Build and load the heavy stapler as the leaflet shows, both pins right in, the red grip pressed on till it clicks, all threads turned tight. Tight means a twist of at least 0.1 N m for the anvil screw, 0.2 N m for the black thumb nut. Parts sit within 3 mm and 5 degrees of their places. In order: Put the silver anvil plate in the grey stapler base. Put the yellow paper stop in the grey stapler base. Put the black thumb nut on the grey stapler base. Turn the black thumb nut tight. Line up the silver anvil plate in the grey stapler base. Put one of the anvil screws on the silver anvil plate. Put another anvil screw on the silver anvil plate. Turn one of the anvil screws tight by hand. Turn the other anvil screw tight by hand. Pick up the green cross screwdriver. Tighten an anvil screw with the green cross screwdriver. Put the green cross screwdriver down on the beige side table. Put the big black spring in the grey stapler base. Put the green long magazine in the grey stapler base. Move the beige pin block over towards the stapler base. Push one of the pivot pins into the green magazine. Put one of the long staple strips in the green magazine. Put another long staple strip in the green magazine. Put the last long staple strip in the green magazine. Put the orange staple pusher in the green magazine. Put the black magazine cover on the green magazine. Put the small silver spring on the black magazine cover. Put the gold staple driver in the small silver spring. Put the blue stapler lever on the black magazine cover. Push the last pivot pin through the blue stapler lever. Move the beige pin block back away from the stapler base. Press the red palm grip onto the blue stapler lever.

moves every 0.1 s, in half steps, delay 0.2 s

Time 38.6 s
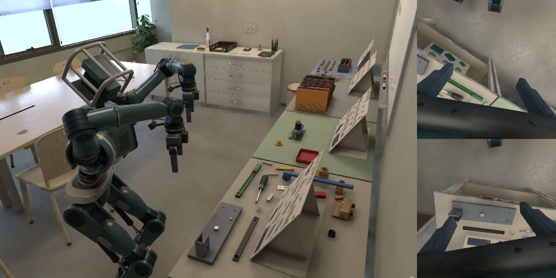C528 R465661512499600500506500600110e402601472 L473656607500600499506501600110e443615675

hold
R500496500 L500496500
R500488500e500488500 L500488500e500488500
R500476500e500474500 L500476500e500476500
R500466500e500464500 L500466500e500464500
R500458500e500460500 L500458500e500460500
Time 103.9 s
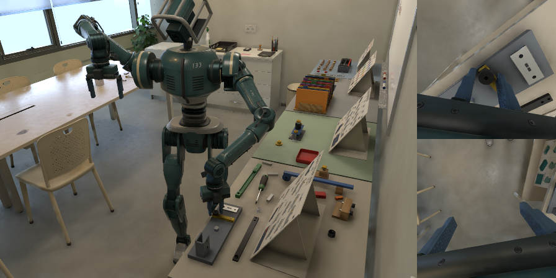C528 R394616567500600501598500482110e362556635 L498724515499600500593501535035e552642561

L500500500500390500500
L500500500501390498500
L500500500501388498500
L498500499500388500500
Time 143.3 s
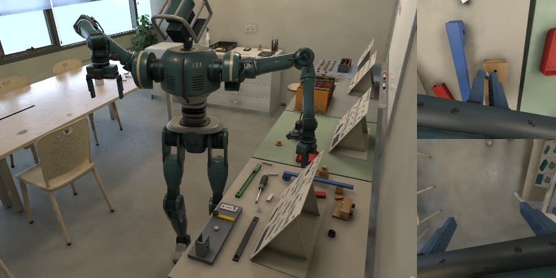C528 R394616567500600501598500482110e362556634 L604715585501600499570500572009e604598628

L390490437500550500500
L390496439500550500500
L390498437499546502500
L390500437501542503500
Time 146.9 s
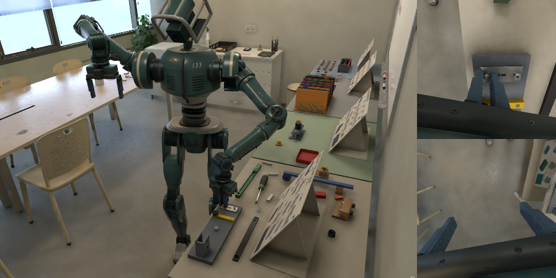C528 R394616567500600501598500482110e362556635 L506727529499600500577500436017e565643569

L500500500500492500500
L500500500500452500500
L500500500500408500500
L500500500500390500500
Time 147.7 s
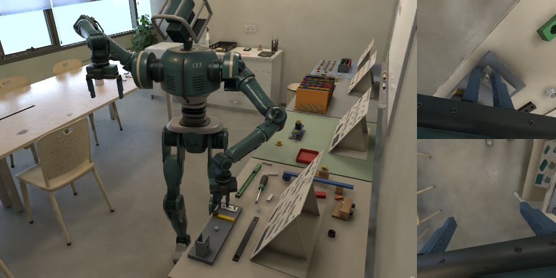C528 R394616567500600501598500482110e362556635 L506727529500600500600500509020e565646570

L500500500498386499500
L498498499499386502500
L500500500499386502500
L500500500500386500500
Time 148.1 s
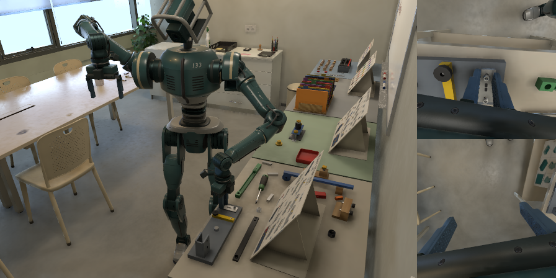C528 R394616567500600501598500482110e362556635 L506727529500600500557500582020e565650572

L498500499500388500500
L500500500500388500500
L500500500500386500500
L500500500500386500500
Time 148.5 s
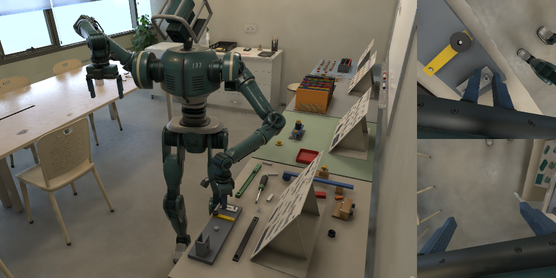C528 R394616567500600501598500482110e362556635 L506727529499600500465500594020e564654575

L500500500498386499500e490526518
L498500499498386499500
L498500499500386500500
L500500500500386500500
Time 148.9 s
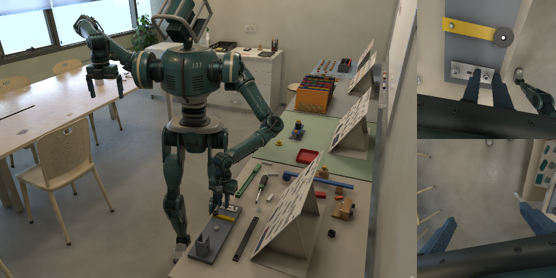C528 R394616567500600501598500482110e362556635 L507726529499600500410499543020e563658578

L500500500500386500500
L500500500500386500500
L500500500500386500500
L498500499500388500500
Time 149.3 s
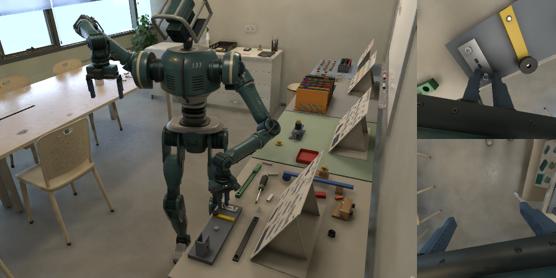C528 R394616567500600501598500482110e362556634 L507726529499600500414499449020e561663582

L498500499500388500500
L500500500500386500500
L500500500500394500479e474528523
L500500500500434500500
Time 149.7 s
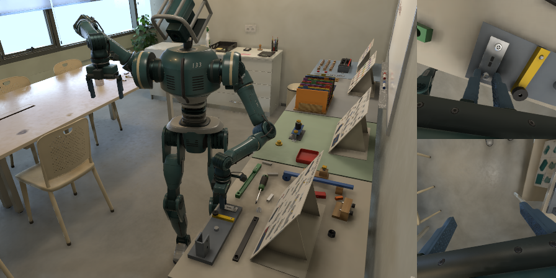C528 R394616567500600501598500482110e362556634 L506726529499600500483500401020e557669586

hold
hold
L500500500498508499500
L500500500498548499500
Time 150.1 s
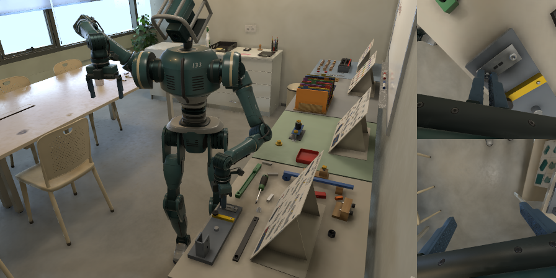C528 R394616567500600501598500482110e362556634 L506727529499600500523500403010e553672589

L500500500501592498500
L501500498501610498500
L501500498500614500500
L501500498500614500500
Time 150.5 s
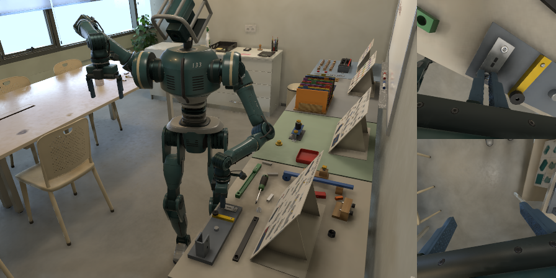C528 R394616567500600501598500482110e362556634 L506727530500600500477500403009e556670587

L501500496500614500500
L499500496500614500500
L499502496500614500500
L499502496497614501500
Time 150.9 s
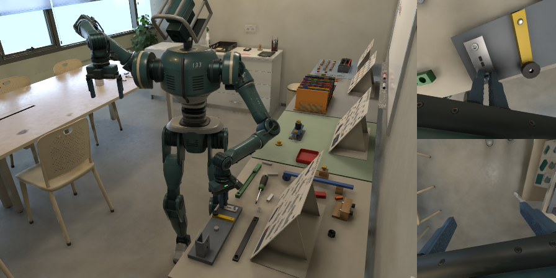C528 R394616567500600501598500482110e362556635 L507726530500600501411500455009e560664582

L497502495499614502500
L497502495499614502500
L496502494499614502500
L495502496499614502500
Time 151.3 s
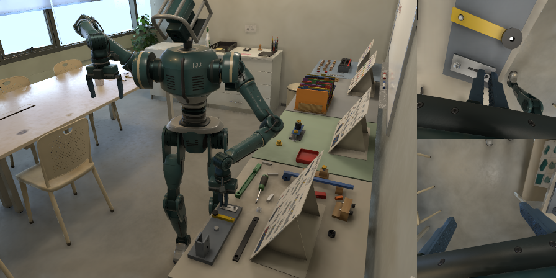C528 R394616567500600501598500482110e362556634 L507726530500600501408500539009e563659578

L495502496499614502500
L495502496499614502500
L494502498499606502500
L494502500499566502500
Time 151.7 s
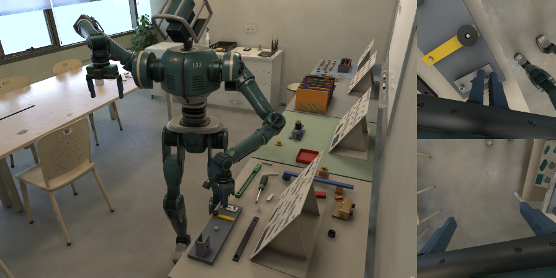C528 R394616567500600501598500482110e362556634 L507726530500600500470500595009e564654575

L494502500501524503500
hold
hold
L494502500500548500500
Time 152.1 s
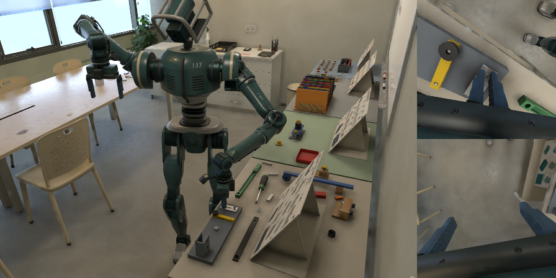C528 R394616567500600501598500482110e362556634 L507726529500600500510500600009e565651574

L494502500500596500500
L493502502501612503500
L495502503501614503500
L495502503502616501500
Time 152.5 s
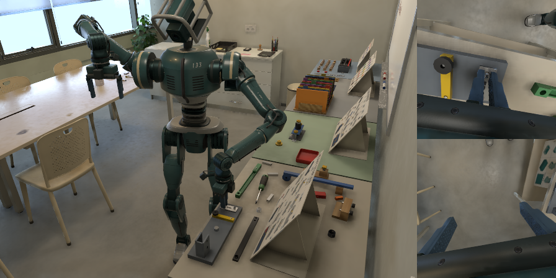C528 R394616567500600501598500482110e362556634 L507726529500600499553501585009e565650573

L496502505502616501500
L496500505502614501500
L498500506503614499500
L498500506503614499500
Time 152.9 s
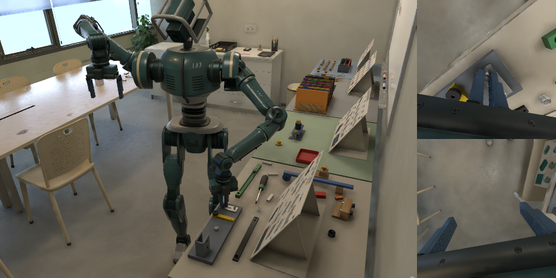C528 R394616567500600501598500482110e362556635 L507726529499600499599501513009e565646570

L501500504503606499511
L501500504501566498500
L501500504501524498500
L500500500
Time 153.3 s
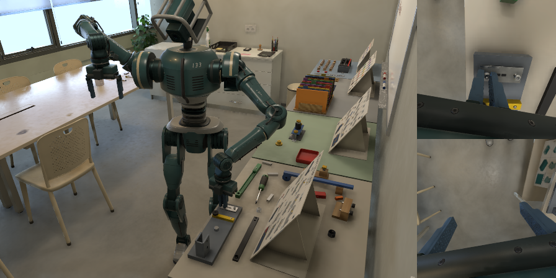C528 R394616567500600501598500482110e362556635 L506727529499600500579500439015e565643568

L500500500500492500500
L500500500500450500500
L500500500500408500500
L498500499499390502500
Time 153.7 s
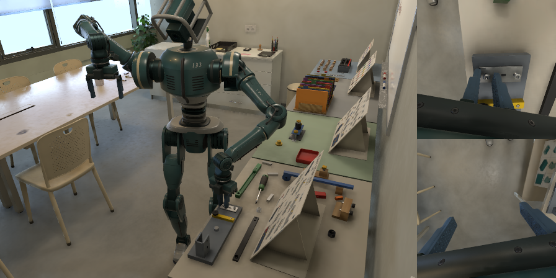C528 R394616567500600501598500482110e362556635 L506726529500600499581500441020e565642568

L500502500500386500500
L500500500500386500500e500522513
L498500499500386500500
L499500502500386500500
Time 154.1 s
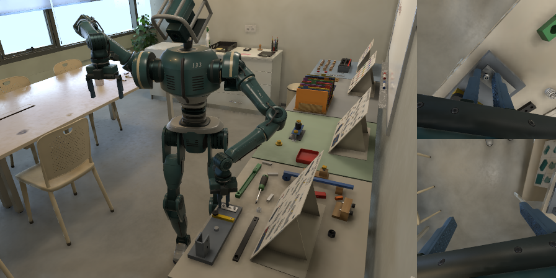C528 R394616567500600501598500482110e362556634 L506727529500600500598500520020e565645570

L500500500498386499500
L500500500498386499500
L500500500500388500500
L500500500499388502500
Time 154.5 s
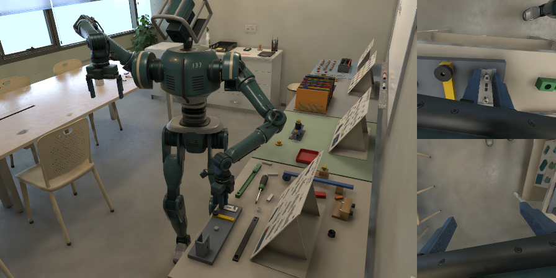C528 R394616567500600501598500482110e362556635 L506726529500600500557500582020e565650572

L500500500499386502500
L499500502500386500500
L498500499500386500500
L498500499498386499500
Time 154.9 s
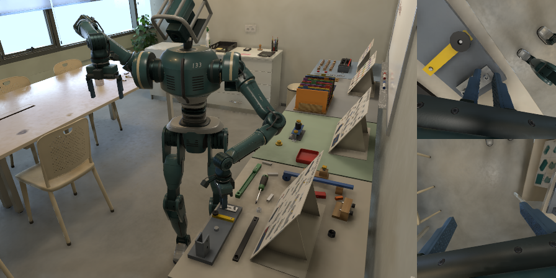C528 R394616567500600501598500482110e362556635 L507726529499600500464500593020e565653575

L500502500500386500500
L500500500500386500500
L500500500500386500500e488526517
L500500500500388500500
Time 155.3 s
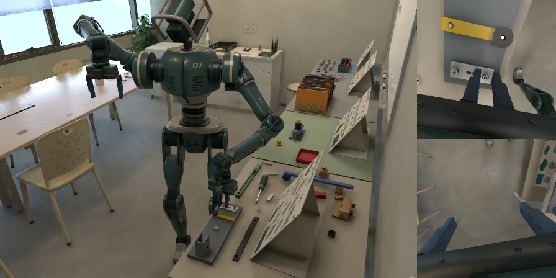C528 R394616567500600501598500482110e362556635 L506727529499600500406499533020e563658578

L500500500500388500500
L498500499500386500500
L498500499500386500500
L500500500500386500500
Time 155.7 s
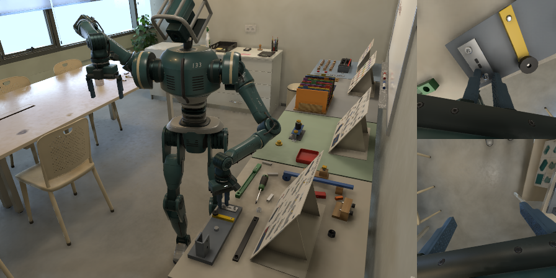C528 R394616567500600501598500482110e362556635 L506726529499600500414499450020e561663582

L500500500500386500500
L498500499500386500500e474530523
L500500500500394500479
L500500500500434500500
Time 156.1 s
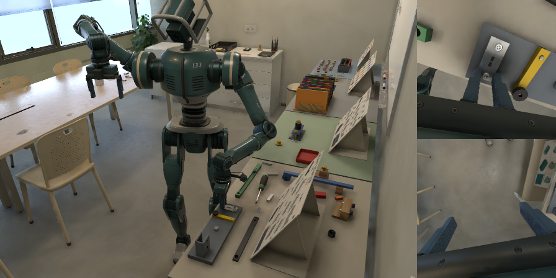C528 R394616567500600501598500482110e362556635 L506726529499600500483500401020e557668585

L500500500
hold
hold
hold
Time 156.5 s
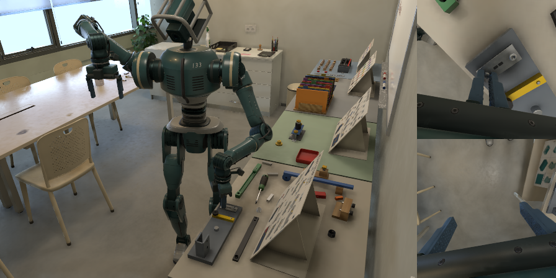C528 R394616567500600501598500482110e362556635 L506727529499600500523500403010e554672589

L500500500501508498500
L500500500501548498500
L500500500500592500500
L501500498500610500500
L501500498500612500500
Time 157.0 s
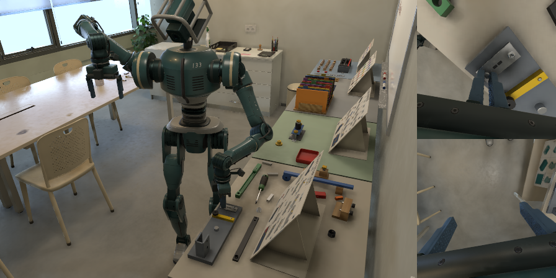C528 R394616567500600501598500482110e362556635 L506727530500600500508500400010e554671587

L501502498500614500500
L501502496500614500500
L499502496500614500500
L499502496497606501500
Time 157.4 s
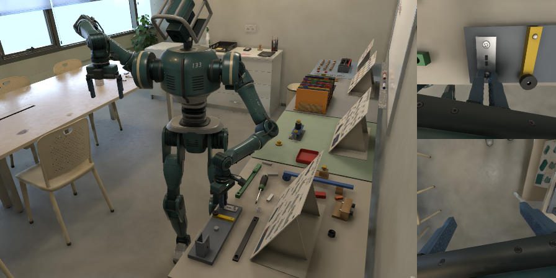C528 R394616567500600501598500482110e362556635 L506726530499600500438500422010e559665583

L499502496497566501500
hold
hold
hold
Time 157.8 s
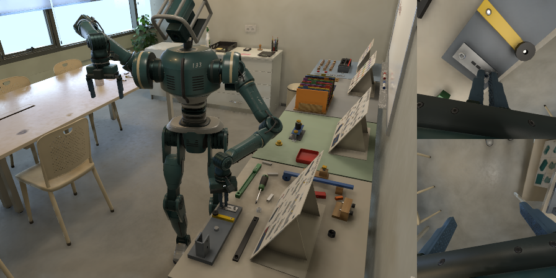C528 R394616567500600501598500482110e362556635 L507726530500600500401500490009e562661580

L497502495500548500500
L497502495500596500500
L497502495499612502500
L496502494499612502500
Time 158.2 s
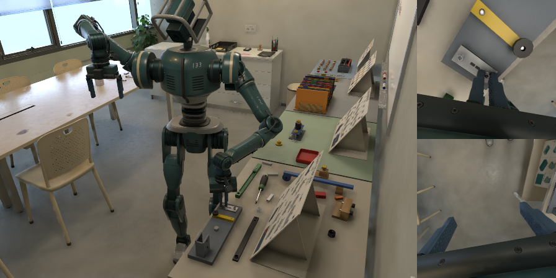C528 R394616567500600501598500482110e362556635 L507726530500600501400500509009e562660579

L495502496499614502500
L495502496499614502500
L495502496499614502500
L494502498499614502500
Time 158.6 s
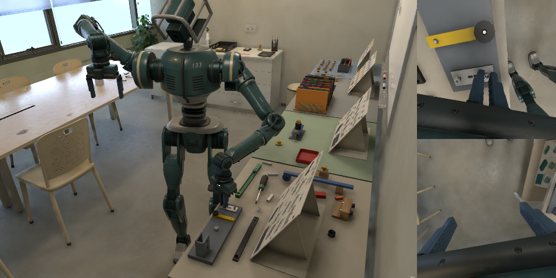C528 R394616567500600501598500482110e362556634 L507726530500600500441500581009e564655576

L494502500501614503500
L494502500501614503500
L493502502501614503500
L495502503502614501500
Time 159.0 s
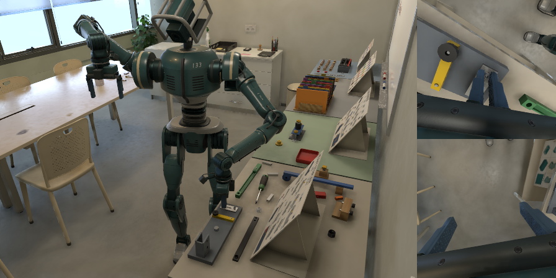C528 R394616567500600501598500482110e362556635 L507726529500600500524500597009e565650573

L495502503502614501500
L497502503502616501500
L496502505502616501500
L498502506502614501500
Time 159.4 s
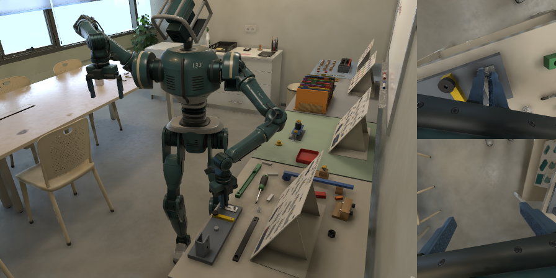C528 R394616567500600501598500482110e362556635 L507726529500600499589501545009e565647571

L498502506502614501500
L501500504503606499511
L501500504503566499500
hold
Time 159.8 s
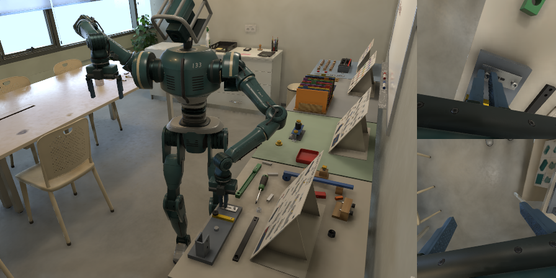C528 R394616567500600501598500482110e362556635 L506726529499600499592501460009e565643569

hold
L500500500500492500500
L500500500500452500500
L500502500500408500500
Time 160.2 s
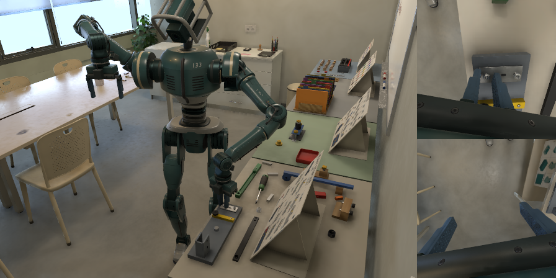C528 R394616567500600501598500482110e362556635 L507726529499600500576500435020e565642568

L498500499498390499500
L500500500498388499500
L500500500500386500500
L500502500500386500500
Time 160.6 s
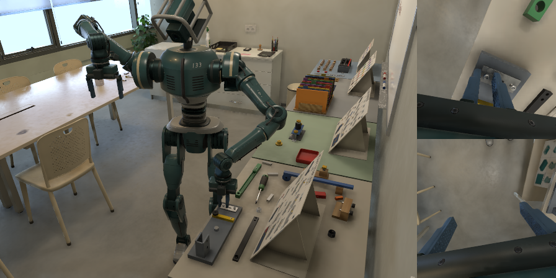C528 R394616567500600501598500482110e362556635 L506727529499600500597501477020e565644569

L498500499499386502500e499522515
L500500500499386502500
L502500501500386500500
L500500500498386499500
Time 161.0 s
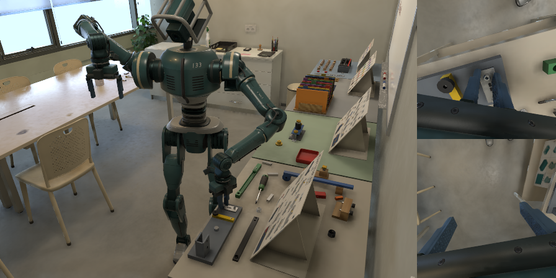C528 R394616567500600501598500482110e362556635 L506727529499600500574501567020e565648572

L498500499498386499500
L498500499500386500500
L500500500500386500500
L500500500500386500500
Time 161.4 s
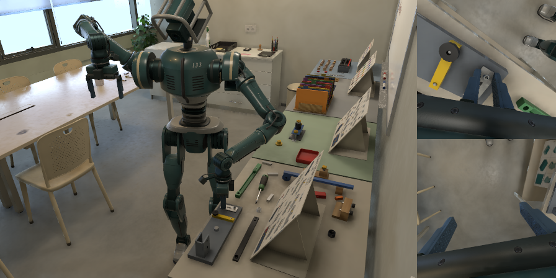C528 R394616567500600501598500482110e362556634 L506726529499600499496501600020e565652574

L500500500500388500500
L500500500500388500500
L500500500500386500500
L498500499498386499500
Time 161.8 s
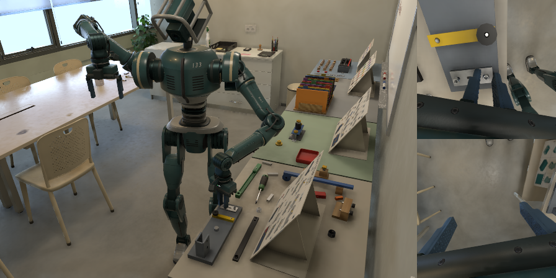C528 R394616567500600501598500482110e362556634 L506726529499600500421500562020e563656577

L500500500498386499500e489528520
L500500500500386500500
L499500502500386500500
L498500499500386500500
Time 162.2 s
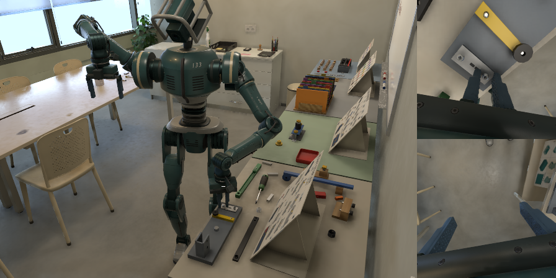C528 R394616567500600501598500482110e362556634 L506726529499600499402499480020e562661580

L498500499500388500500
L500500500500388500500
L500500500498386499500
L500500500500394500479
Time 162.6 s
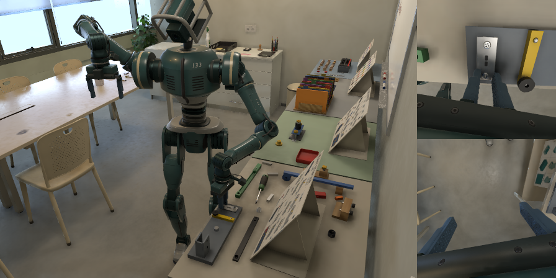C528 R394616567500600501598500482110e362556635 L506726529499600500443500418020e558667584

L500500500500434500500
hold
hold
L500500500500500500500
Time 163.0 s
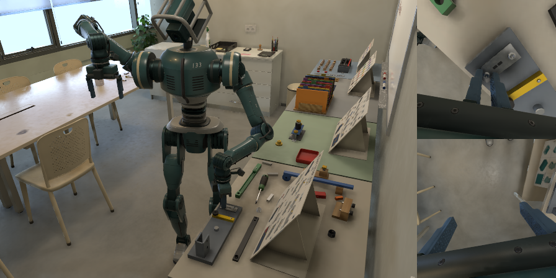C528 R394616567500600501598500482110e362556635 L506726529499600500522500402011e554671588

hold
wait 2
L499500497500548500500
L499500497500598500500
L499502497500614500500
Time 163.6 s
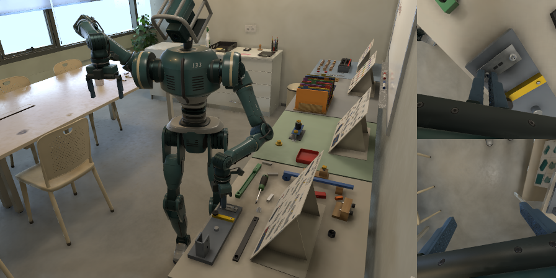C528 R394616567500600501598500482110e362556635 L506727529499600500523500403009e554671588

L499502496500614500500
L499502496500614500500
L499502496497614501500e513480485
L499502496497614501500
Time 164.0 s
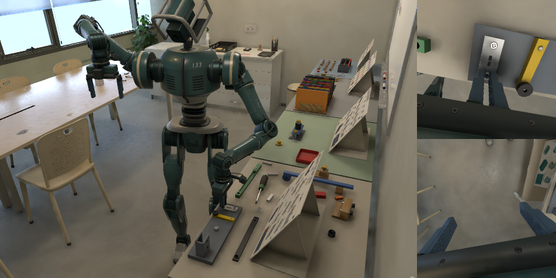C528 R394616567500600501598500482110e362556635 L506726530500600501447500415009e559666583

L500502494499614502500
L498502493499616502500
L498502493497616501500
L496502492497614501500
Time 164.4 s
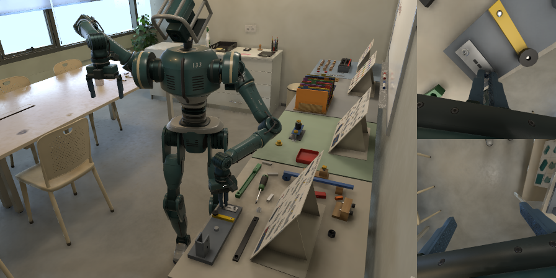C528 R394616567500600501598500482110e362556634 L507726530500600501401500485009e562661580

L496502494499614502500
L496502494499614502500
L496502494499614502500
L495502496499616502500
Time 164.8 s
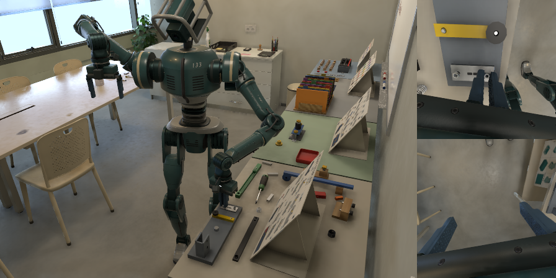C528 R394616567500600501598500482110e362556634 L507726530500600500425500566009e564656577

L495502496499616502500
L494502498501614503500
L494502498501614503500
L494502500501616503500
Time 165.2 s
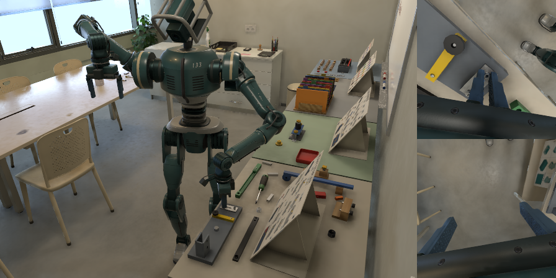C528 R394616567500600501598500482110e362556634 L507726529500600500502500600009e565651574

L494502500499616502500
L496502501502614501500
L496502501502614501500
L497502503502616501500
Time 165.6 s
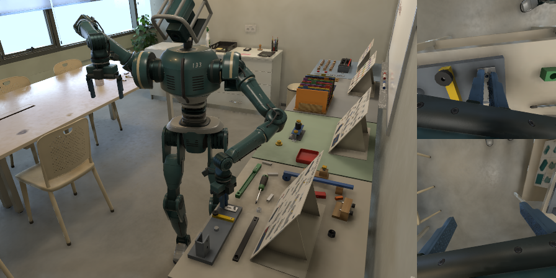C528 R394616567500600501598500482110e362556634 L507726529500600499578501563009e565648571

L497502503500616500500
L499502504502614501500
L499502502502606501511
L501502503500566500500
